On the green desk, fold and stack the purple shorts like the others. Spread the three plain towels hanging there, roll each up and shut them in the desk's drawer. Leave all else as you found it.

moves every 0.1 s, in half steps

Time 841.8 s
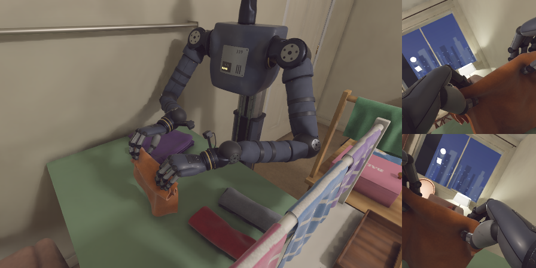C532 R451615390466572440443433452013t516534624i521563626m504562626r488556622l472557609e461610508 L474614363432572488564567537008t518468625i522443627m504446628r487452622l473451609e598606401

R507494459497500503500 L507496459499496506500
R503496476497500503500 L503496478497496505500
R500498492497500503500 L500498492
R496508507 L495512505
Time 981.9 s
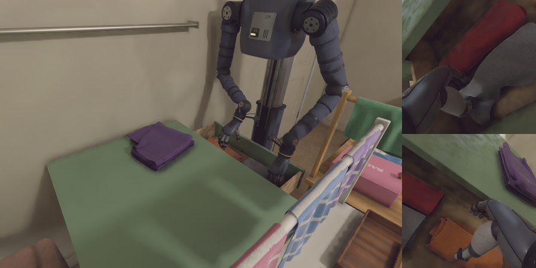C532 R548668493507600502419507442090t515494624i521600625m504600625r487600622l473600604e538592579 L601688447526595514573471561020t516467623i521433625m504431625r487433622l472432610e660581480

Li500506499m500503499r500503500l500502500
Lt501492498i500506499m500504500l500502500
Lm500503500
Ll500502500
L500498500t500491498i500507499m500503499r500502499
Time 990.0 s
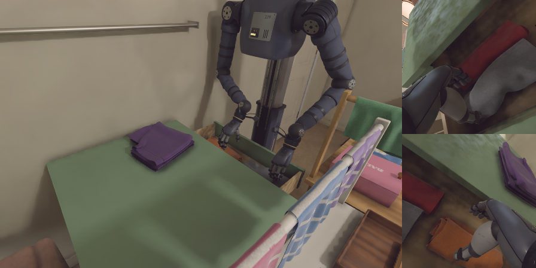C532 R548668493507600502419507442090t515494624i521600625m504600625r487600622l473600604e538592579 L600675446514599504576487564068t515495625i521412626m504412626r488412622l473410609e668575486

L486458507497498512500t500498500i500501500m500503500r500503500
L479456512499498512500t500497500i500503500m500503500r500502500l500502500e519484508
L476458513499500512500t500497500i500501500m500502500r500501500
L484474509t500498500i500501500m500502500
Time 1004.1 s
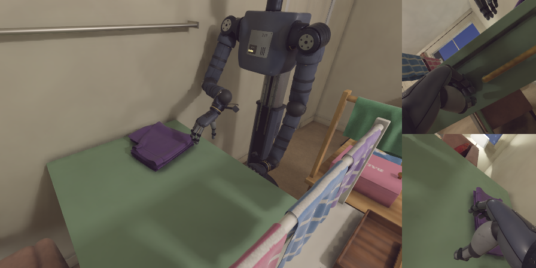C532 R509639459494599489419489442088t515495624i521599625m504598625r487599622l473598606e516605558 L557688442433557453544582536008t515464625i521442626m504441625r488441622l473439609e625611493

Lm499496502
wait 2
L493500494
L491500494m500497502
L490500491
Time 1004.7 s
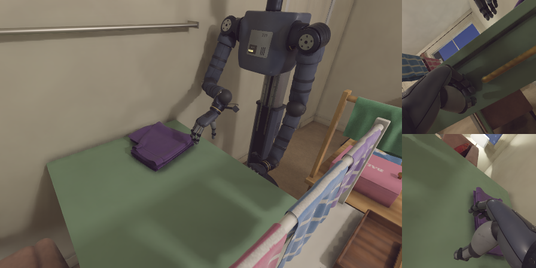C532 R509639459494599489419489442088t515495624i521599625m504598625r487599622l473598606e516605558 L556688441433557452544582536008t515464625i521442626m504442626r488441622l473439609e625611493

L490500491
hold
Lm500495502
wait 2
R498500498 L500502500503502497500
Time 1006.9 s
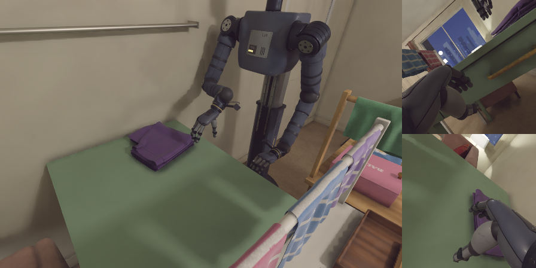C532 R510636458494599490419489442096t514491624i521602625m504602625r487603622l473600605e516605556 L573682453444573462557568546036t515478625i521428626m504428626r488427622l473425610e648601512

R500496498i500502500r500502500l499503499 L514484509505500495500t500502500i500498500m500498500r500498500l500498500
R500496498i500501500 L514482509505500495500t500510500i500491500m500491500r500491500l500491499
R502496498t501499500i500501500m500501500 L514482509503500495500t500502500i500498500m500499500r500498500l500498499
R502498498 L513484507503500495500t500510500i500491500m500491500r500490500l500491500
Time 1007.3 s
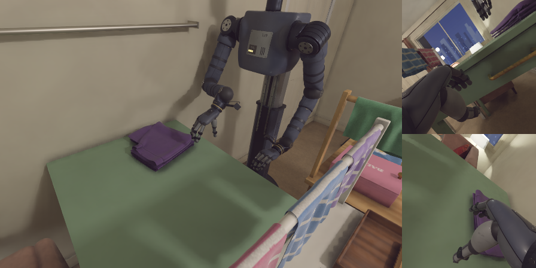C532 R510635458494599489419489442096t515490624i521604625m504603625r487604622l472602603e516605556 L576678456447577464559564549050t515486625i521421626m504421626r488420622l473418609e654597516

R502498498m500501500r500501500l500501500 L511484507505500495500t500502500i500498500m500498500r500498500l500498500
R500498498 L511484507505500495500t500510500i500491500m500490500r500491500l500493499
R500496498t500499500m500501500 L511484507505500495500t500503500i500497500m500497500r500497500l500498500
L511484507505500495500t500511500i500489500m500490500r500490500l500493498
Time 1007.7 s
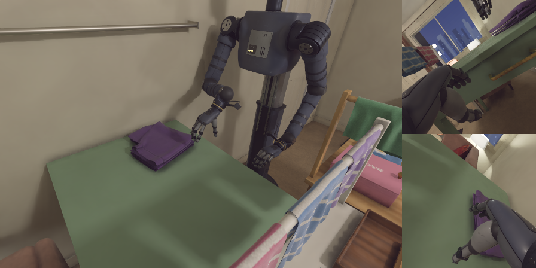C532 R511635457494599489419489442096t515489624i521604625m504604625r487605622l472602604e516605555 L579675457450580468562559551066t515493625i521413626m504413626r488412622l473410609e658593518

R502498498i500501500m500502501r500501500l500502499 L509482506503500495500t500505499i500495499m500495499r500495499l500496499
Rm500501500 L509482506503500495500t500510499i500490499m500490499r500490499l500492497
R500498500t500499500m500501500l500502499 L509482506505500495500t500506500i500495500m500494500r500494500l499493497
R500498500 L507482504505500495500t500509500i500491500m500491500r500492500l499492497
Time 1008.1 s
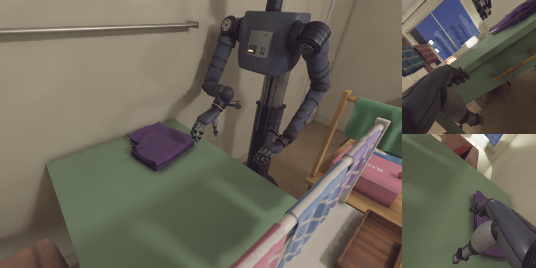C532 R511635457494599489419489442096t515488623i521603625m504605625r487606622l472604603e516605555 L581671458453583470564555553087t515504624i521402626m504403625r488402622l473404607e662589520

R500498498i500502499m500501500r500501500l500501499 L507482504506500493500t500503500i500498500m500497500r500497500l499496498
L507482504503500495500t501507499i500494499m500492500r500493500l499493496
Ri500503499 L507484504503500495500r500494500l500494497
L503490503i500495499l500496498
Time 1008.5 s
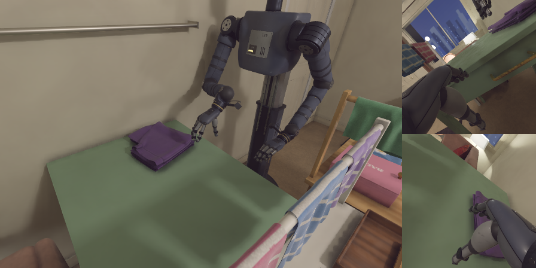C532 R511634457494599490419489442096t515488623i521603625m504606625r487607622l473601604e516605555 L583667459457586473567550555096t515512623i521395624m504394625r488394622l472396602e666586521

Lt500501500
hold
hold
R502498500 L500498498
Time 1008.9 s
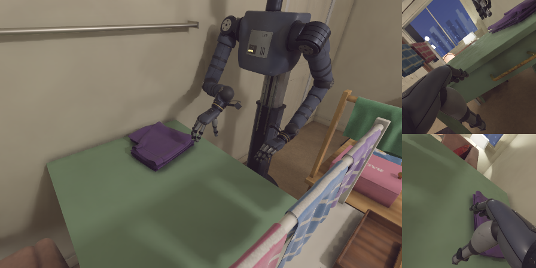C532 R511634457494599490419489442096t515488623i521606624m504606625r487607622l473601604e516605555 L583667459457586473567550555096t515512623i521395625m504394625r488393622l472396602e666585521

R502490500e498490500 L500490498e497492503
R500476500e498476500 L500478500e497478503
R498462500e498464500 L500464502e500464502
R500452500e498460500 L500452502e503456503
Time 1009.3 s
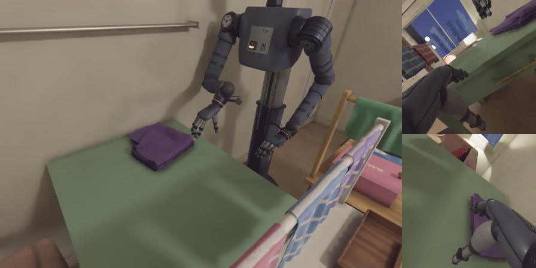C532 R511628457494599489419489442096t515488623i521606624m504606625r487607622l473601604e516600554 L583660459457586473567550555096t515512623i521395625m504394625r488393622l472396602e666581521

R500450500e498460498 L500448500e503454503
R500458500e500460500 L500456500e502458500
R500460500e500460500 L500460500e500460498
R500460500e500460502 L500460500e500460500
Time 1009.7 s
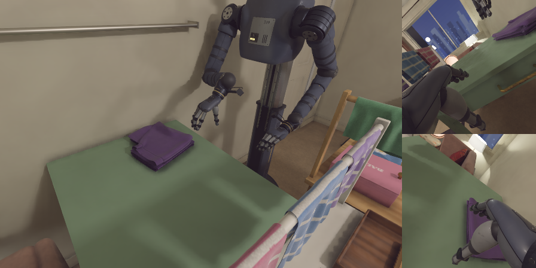C532 R511618457494599489419489442096t515488623i521606624m504606625r487607622l473601604e516591554 L583650459457586473567550555096t515512623i521395625m504394625r488393622l472396602e667571522

R500462500e500460502 L500462500e498462500
R500464500e500460502 L500462500e498462500
R500466500e502460502 L500466500e498464500
R500476500e501464504 L500476500e495470497
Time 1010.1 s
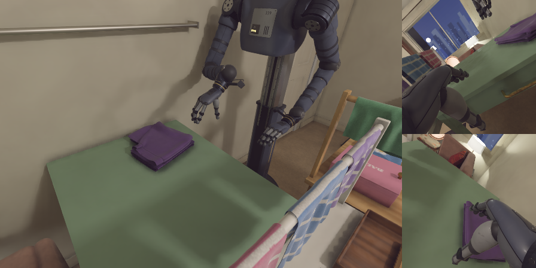C532 R511610457494599489419489442096t515488623i521606624m504606625r487607622l473601604e516582554 L583642459457586473567551555096t515512623i521395625m504394625r488393622l472396602e666562522

R500490500
hold
hold
hold
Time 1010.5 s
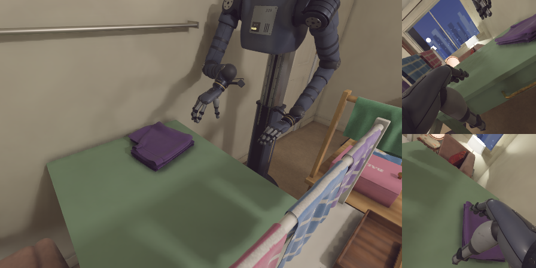C532 R511610457494599490419489442096t515488623i521606624m504606625r487607622l473601604e516580554 L583642459457586473567550555096t515512623i521395625m504394625r488393622l472396602e666560521

hold
hold
hold
hold
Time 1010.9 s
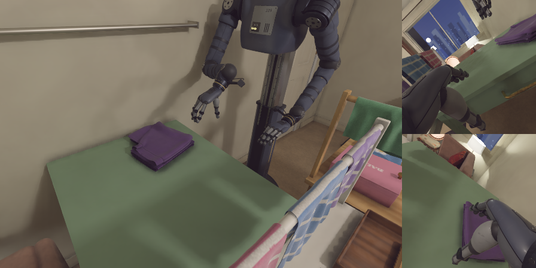C532 R511609457494599490419489442096t515488623i521606624m504606625r487607622l473601604e516580554 L583642459457586473567550555096t515512623i521395625m504394625r488393622l472396602e666560521

hold
hold
hold
hold
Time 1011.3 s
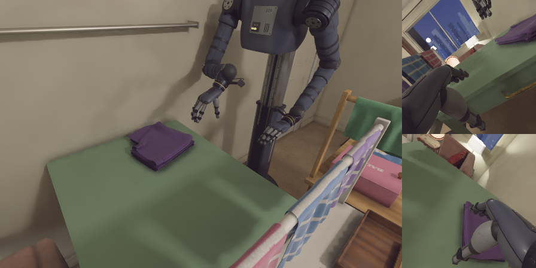C532 R511609457494599490419489442096t515488623i521606624m504606625r487607622l473601604e516580554 L583642459457586473567550555096t515512623i521395625m504394625r488393622l472396602e666560521

done
